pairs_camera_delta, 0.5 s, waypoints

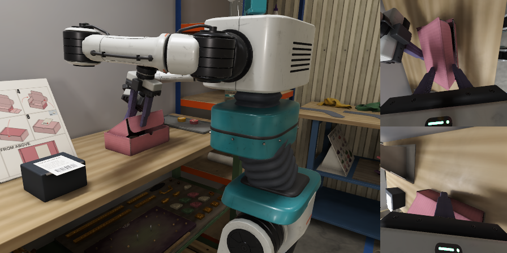R -272 23 1133, -33 91 -25, 44 38 81, 0. L -197 -26 1029, -25 88 40, 79 42 -44, 56. Base. Camera 361, 1 -97 -26

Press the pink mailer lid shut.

R: position x=+1 y=+0 z=-1 rotation rx=+0.2 ry=-0.2 rz=-0.4 | L: position x=+4 y=+27 z=+5 rotation rx=-5.4 ry=+1.8 rz=-7.9 grip=+22
